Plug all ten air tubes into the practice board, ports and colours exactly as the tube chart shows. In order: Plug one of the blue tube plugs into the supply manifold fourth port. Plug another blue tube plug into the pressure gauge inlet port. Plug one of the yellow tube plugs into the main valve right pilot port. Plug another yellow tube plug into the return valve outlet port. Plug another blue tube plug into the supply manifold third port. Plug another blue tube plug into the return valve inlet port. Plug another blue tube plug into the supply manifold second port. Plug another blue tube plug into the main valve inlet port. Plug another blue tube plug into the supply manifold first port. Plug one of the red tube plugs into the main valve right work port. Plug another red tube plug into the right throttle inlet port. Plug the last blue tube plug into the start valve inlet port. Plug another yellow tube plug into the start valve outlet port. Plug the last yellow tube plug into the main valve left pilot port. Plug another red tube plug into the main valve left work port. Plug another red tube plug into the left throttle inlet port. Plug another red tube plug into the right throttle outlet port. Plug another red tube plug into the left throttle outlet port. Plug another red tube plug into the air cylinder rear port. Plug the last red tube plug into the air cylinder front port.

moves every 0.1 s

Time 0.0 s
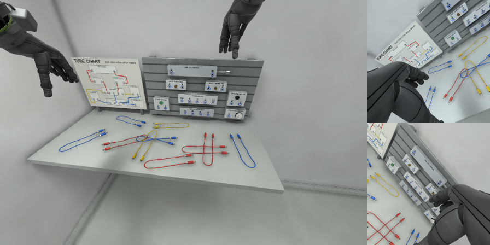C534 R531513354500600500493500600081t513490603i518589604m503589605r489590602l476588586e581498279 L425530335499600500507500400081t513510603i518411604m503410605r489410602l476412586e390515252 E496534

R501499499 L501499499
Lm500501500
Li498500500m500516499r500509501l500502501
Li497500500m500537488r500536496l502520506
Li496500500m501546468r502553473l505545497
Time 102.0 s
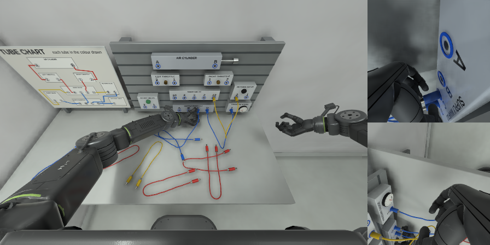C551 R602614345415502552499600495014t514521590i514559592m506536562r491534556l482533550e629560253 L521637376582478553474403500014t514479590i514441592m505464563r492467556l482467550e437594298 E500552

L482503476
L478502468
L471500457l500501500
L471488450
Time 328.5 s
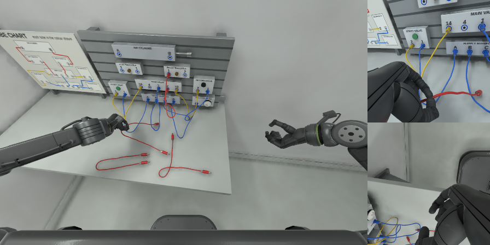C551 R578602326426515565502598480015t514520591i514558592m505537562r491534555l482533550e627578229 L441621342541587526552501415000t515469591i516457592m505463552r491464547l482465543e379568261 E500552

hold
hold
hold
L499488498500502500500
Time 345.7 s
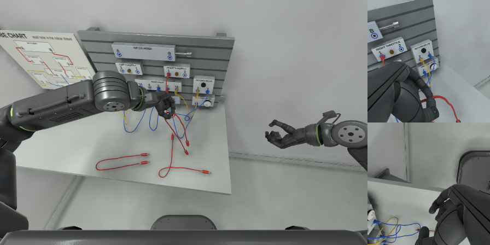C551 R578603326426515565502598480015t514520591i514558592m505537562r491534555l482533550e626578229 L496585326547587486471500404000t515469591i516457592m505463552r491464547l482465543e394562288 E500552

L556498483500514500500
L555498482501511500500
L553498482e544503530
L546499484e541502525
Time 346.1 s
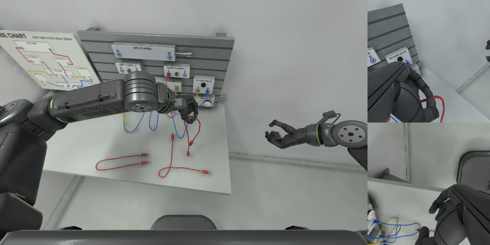C551 R578603325426515565502598480015t514520591i514558592m505537562r491534555l482533550e626578228 L513585321544588481460500408000t515469591i516457592m505463552r491464547l482465543e408564299 E500552

L538501486e535503519
L532504489500500499500e532503515
L529505490
L528507491
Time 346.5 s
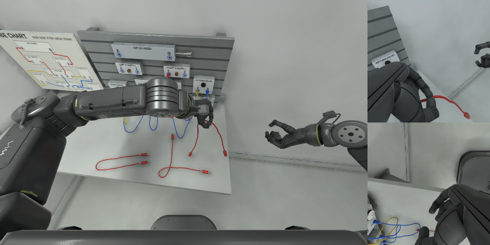C551 R578603325426515565502598480015t514520591i514558592m505537562r491534555l482533550e626578228 L524586318545587481460501408000t515469591i516457592m505463552r491464547l482465543e419565305 E500552

L526507491
L518505493
hold
L503501497
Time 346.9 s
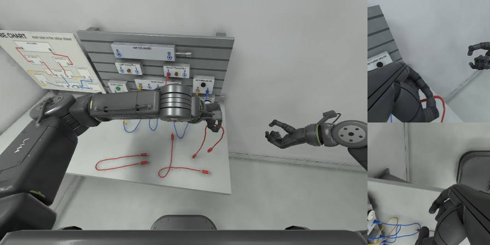C551 R577602325426515565502598480015t514520591i514558592m505537562r491534555l482533550e626578228 L530588316545587481460501408000t515469591i516457592m505463552r491464547l482465543e426566307 E500552

hold
hold
hold
hold
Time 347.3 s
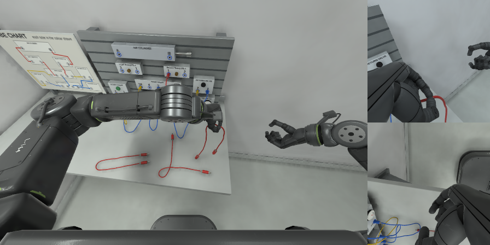C551 R578602325426515565502598480015t514520591i514558592m505537562r491534555l482533550e626578228 L531588316545587481460501408000t515469591i516457592m505463552r491464547l482465543e426566307 E500552

hold
hold
hold
hold
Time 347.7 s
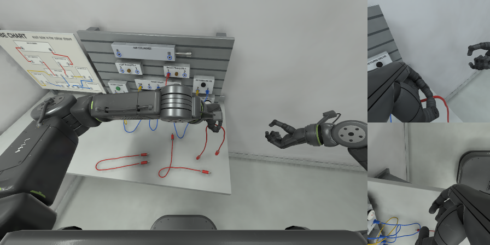C551 R578602325426515565502598480015t514520591i514558592m505537562r491534555l482533550e626578228 L531588316545587481460501408000t515469591i516457592m505463552r491464547l482465543e426566307 E500552

hold
hold
hold
hold
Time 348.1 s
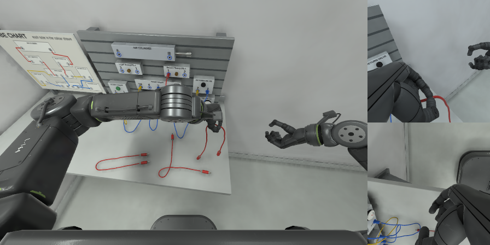C551 R578602325426515565502598480015t514520591i514558592m505537562r491534555l482533550e626578228 L531588316545587481460501408000t515469591i516457592m505463552r491464547l482465543e426566307 E500552

hold
hold
hold
hold
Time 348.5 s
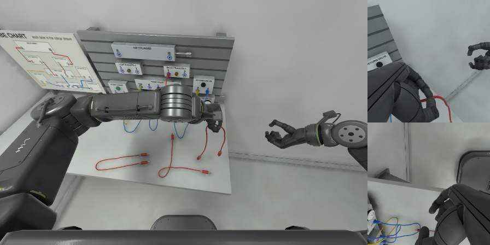C551 R578602325426515565502598480015t514520591i514558592m505537562r491534555l482533550e626578228 L531588316545587481460501408000t515469591i516457592m505463552r491464547l482465543e426566307 E500552

hold
hold
hold
L508495497500501500500
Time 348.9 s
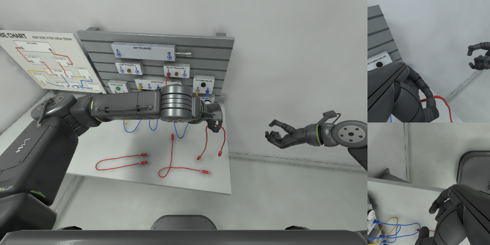C551 R578602325426515565502598480015t514520591i514558592m505537562r491534555l482533550e626578228 L531588316545587481460501408000t515469591i516457592m505463552r491464547l482465543e426566307 E500552

L518492495500503500500
L527492493500504500500
L528495493500504500500
L518502495
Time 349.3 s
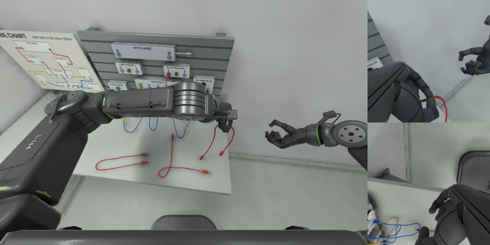C551 R578603325426515565502598480015t514520591i514558592m505537562r491534555l482533550e626578228 L539586314544587479456500410000t515469591i516457592m505463552r491464547l482465543e433565309 E500552

L504508499
L488516504
L476521509
L471525513e468511489
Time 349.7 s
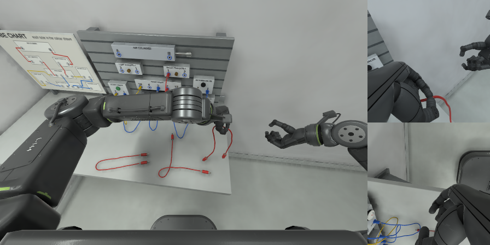C551 R577602325426515565502598480015t514520591i514558592m505537562r491534555l482533550e626578228 L535591316544587479456501410000t515469591i516457592m505463552r491464547l482465543e432568308 E500552

L470527517
L471528519
L472528521
L472528522500499500500
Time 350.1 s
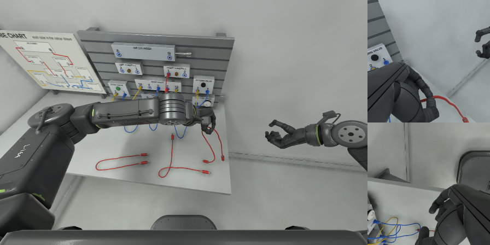C551 R578603325426515565502598480015t514520591i514558592m505537562r491534555l482533550e626578228 L527600322544587479456501410000t515469591i516457592m505463552r491464547l482465543e422572304 E500552

L471528521500497500500
L470527519500493500500
L469527517500490500500
L468528513501487500500
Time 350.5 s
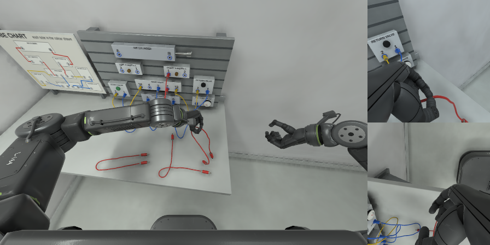C551 R578603325426515565502598480015t514520591i514558592m505537562r491534555l482533550e626578228 L517609329546587482462500407000t515469591i516457592m505463552r491464547l482465543e415576299 E500552

L467529510501486500500
L467530506501486500500
L468531504500487500500e481513480
L468532501500487500500
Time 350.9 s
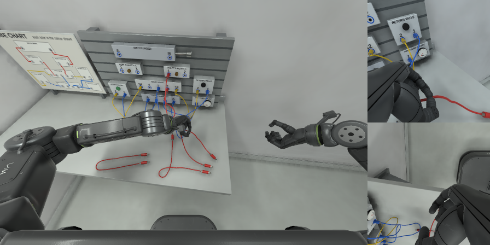C551 R578603325426515565502598480015t514520591i514558592m505537562r491534555l482533550e626578228 L507619332548587489477501403000t515469591i516457592m505463552r491464547l482465543e408581292 E500552

L467532499500487500500
L466531498500487500500
L466531498500487500500
L466530498500487501500
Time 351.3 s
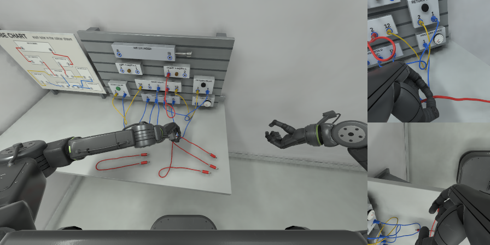C551 R578603325426515565502598480015t514520591i514558592m505537562r491534555l482533550e626578228 L497630332549587496491501400000t515469591i516457592m505463552r491464547l482465543e402585285 E500552

L466529499500487501500
L465528499500486501500
L465527499500486500500e486506478
L466525499500487500500
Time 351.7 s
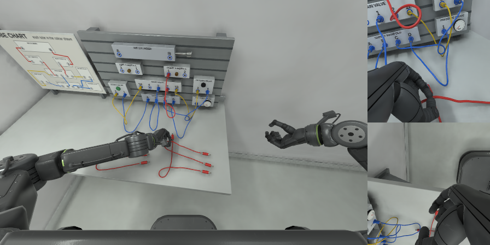C551 R578603326426515565502598480015t514520591i514558592m505537562r491534555l482533550e626578229 L486639332549587503506500400000t515469591i516457592m505463552r491464547l482465543e397589277 E500552

L468523499501489500500
L472519499500490500500
L475516500500491500500
L478514500500492501500
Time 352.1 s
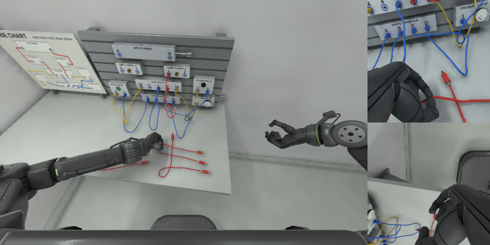C551 R578603326426515565502598480015t514520591i514558592m505537562r491534555l482533550e626578229 L477645332548587509517500402000t515469591i516457592m505463552r491464547l482465543e394590271 E500552

L479514500500493501500
L479514499500493500500
L480512500500493500500
L485509499
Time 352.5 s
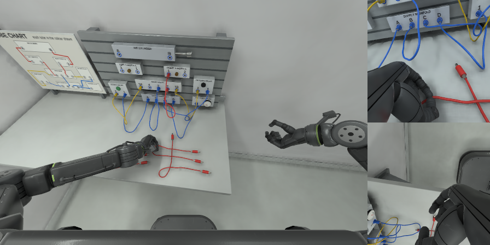C551 R578603326426515565502598480015t514520591i514558592m505537562r491534555l482533550e626578229 L470649333547587513525500403000t515469591i516457592m505463552r491464547l482465543e392591267 E500552

hold
hold
hold
hold
Li502511492
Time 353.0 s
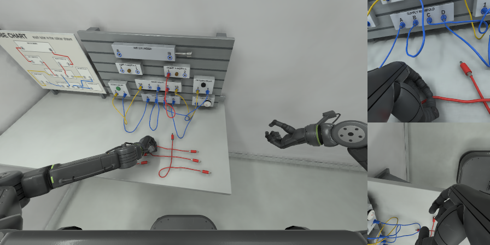C551 R578603326426515565502598480015t514520591i514558592m505537562r491534555l482533550e626578229 L469650332547587513526500404000t515469591i516457592m505463552r491464547l482465543e392591266 E500552

Lt501493495i502506495m500500502r500500501l500500501
Lt500502499i500495498m500500505r500501503l501501505
Lt499510500i498486499m500500507r501502507l501501504
Lt499512501i497485500r500501504l501502505
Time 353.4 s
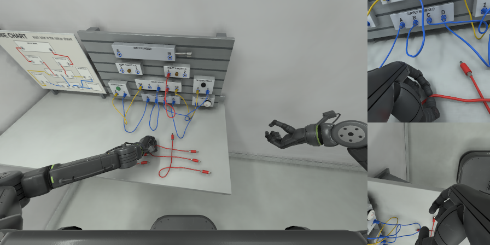C551 R578603326426515565502598480015t514520591i514558592m505537562r491534555l482533550e626578229 L469650332547587513526500404002t515471590i517452591m505463557r491465550l482466546e392591266 E500552

Li497489500m500500505
Lt499503499i498496500m500501503r500500502l500501502
Ll500500501
Ll500500501
Lr500500502
hold
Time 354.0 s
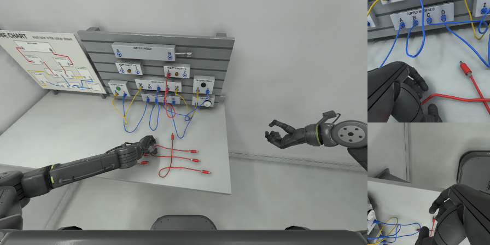C551 R578603326426515565502598480015t514520591i514558592m505537562r491534555l482533550e626578229 L469650332547587513526500404014t514479590i514441591m505464562r492466555l482467550e392591266 E500552

L500491500
L500481500
L501467500501501499500e492485504
L505458498500503498500e491480506
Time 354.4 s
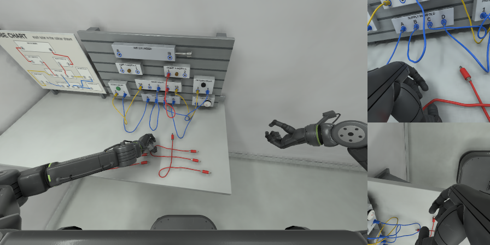C551 R578603326426515565502598480015t514520591i514558592m505537562r491534555l482533550e626578229 L469646333547587513526501403014t514479590i514441591m505464562r492466556l482467550e391589267 E500552

L520452497500508495500e495482511
L539453494500513493500e504489518
L558470491500517493500e518503526
L570491490500519495500e532517531
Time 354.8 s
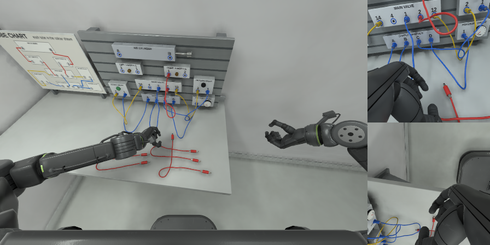C551 R578603326426515565502598480015t514520591i514558592m505537562r491534555l482533550e627578229 L479631331553584508515500401014t514479590i514441591m505464562r492466556l482467550e391585272 E500552

L573517490501519499500e543527531
L568534491501518502500e548530528
L548532493502513503500
L526521495
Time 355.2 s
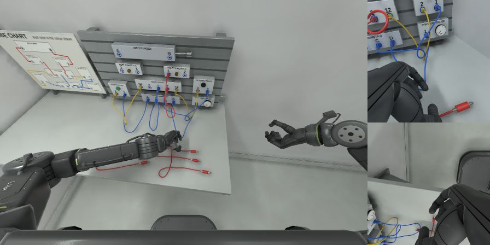C551 R578603326426515565502598480015t514520591i514558592m505537562r491534555l482533550e626578228 L501639328554584497495500400014t514479590i514441591m505464562r492466556l482467550e405593281 E500552

L509508497501503501500
hold
hold
hold
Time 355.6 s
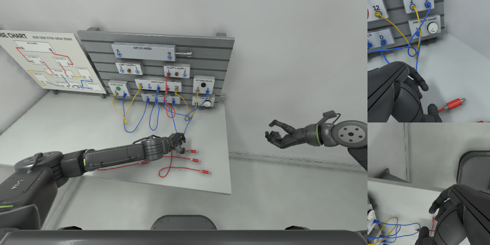C551 R578603326426515565502598480015t514520591i514558592m505537562r491534555l482533550e626578229 L504641328553585497493501400014t514479590i514441591m505464562r492466556l482467550e407595282 E500552

L508505499t501498500i500502500
L517509498t501497500i501503500r500500499
L522515497t500499500i500502500r500501500
L523518497t500499500i500502500
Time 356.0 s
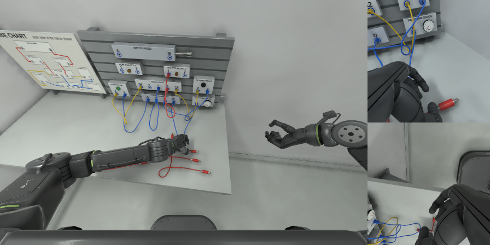C551 R578603326426515565502598480015t514520591i514558592m505537562r491534555l482533550e626578229 L509644328553585497493501400011t514477590i514444591m505464562r492466555l482467550e411597282 E500552

L518521497500501500500t500495499i500505498m500500498r500500498l500499499
L513522497t500501500i500501500m500500501r500499500l501500500
L507520497t501497499i501504499m500500499r500499499l500500499
L503517498t500501501i500498501m500500501r500500501l500500501
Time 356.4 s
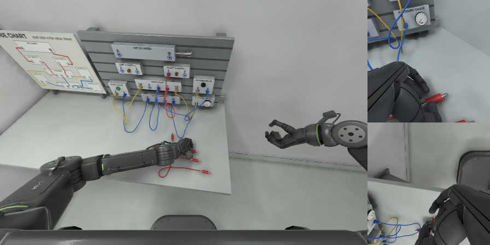C551 R578603326426515565502598480015t514520591i514558592m505537562r491534555l482533550e626578229 L513651327552585496492500400007t515475589i515447591m506464561r492466555l482467549e416602282 E500552

Le504503500
hold
Lt500501500
hold
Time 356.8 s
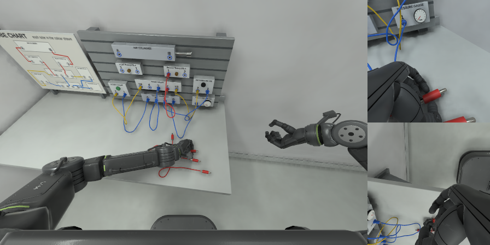C551 R578602326426515565502598480015t514520591i514558592m505537562r491534555l482533550e626578229 L513653327553585496492500400009t514476590i515445591m506464562r492466555l482467550e417602282 E500552

L499500499
hold
L499500499t500499500i500501500
Lt500495500i500505500
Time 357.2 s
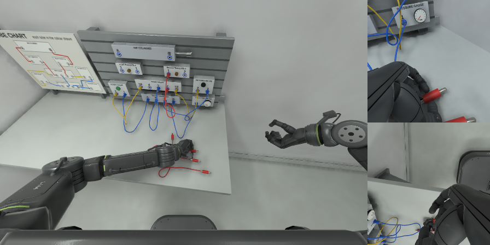C551 R578602326426515565502598480015t514520591i514558592m505537562r491534555l482533550e626578229 L513653327552585496492500400009t515476590i515445591m506464562r492466555l482467550e417602282 E500552

hold
Li501505500
Lt499500500i501505500
Lt500501499i500502499
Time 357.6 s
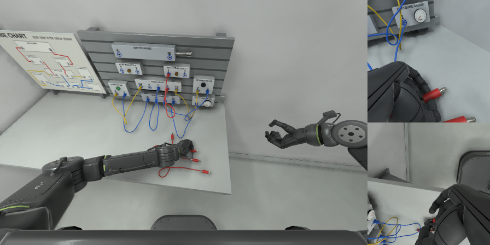C551 R578602326426515565502598480015t514520591i514558592m505537562r491534555l482533550e626578229 L513653327552585496492500400004t515473590i515450592m506464562r492466555l482467550e417602282 E500552

Lt500495497i501506496m500500499r500500498l500500498
L499496499t501488494i502510493m500500497
L499491499t501490495i502509495r500500497l501500498
L500485500t501490496i501508497m500500497l501499498
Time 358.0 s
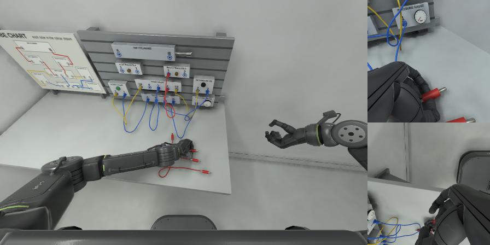C551 R578602326426515565502598480015t514520591i514558592m505537562r491534555l482533550e626578229 L513651327552585496492500400001t515472589i516452590m506464559r492466553l482467548e416602282 E500552

L500480500t502492497m500500497r500500498
L500483499t501495498i500505498r500500498l500500498
Lt501495498m500500497r500500498l500500498
L499495499r500500498
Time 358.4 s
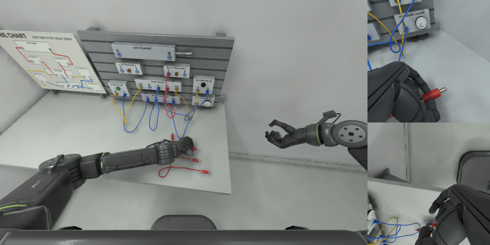C551 R578602326426515565502598480015t514520591i514558592m505537562r491534555l482533550e626578229 L513647327552585496492500400002t515472589i515451591m506464555r492466550l482466545e416601283 E500552

Lm500500498r500500498l500500498
hold
Lm500499498r500499498l500499498
L498495500497497498500
L494484501492490494500
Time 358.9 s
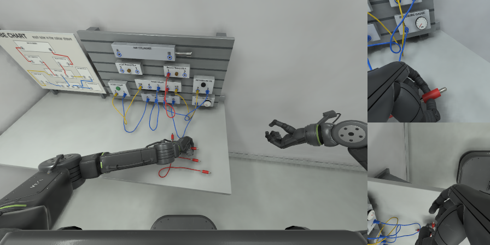C551 R578602326426515565502598480015t514520591i514558592m505537562r491534555l482533550e626578229 L513646327553585496492500400002t515472589i515451591m506463553r492466548l482465543e415600283 E500552

L489473504486482489500
L482468507482477486500i501506497r499499499e486493496
L475467510480475485500t501494498e482490496
L467469514480474485500t501492497i501508496e478488494
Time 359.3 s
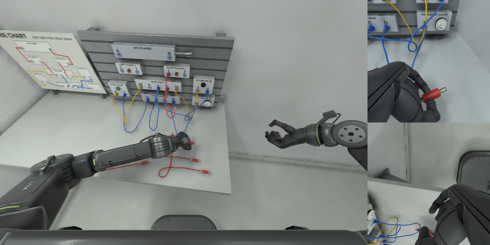C551 R578603326426515565502598480015t514520591i514558592m505537562r491534555l482533550e626578229 L509637329565576495513482402002t515472590i515451591m506463553r491465547l482465543e412599282 E500552

L461471518480474485500t502491496i502509495r500499500e476487492
L456474522481474485500t501489495i502510494e474485490
L452477526481473485500t502488494i503512493e475484490
L449479529482473485500t502487493i503513492e476483491
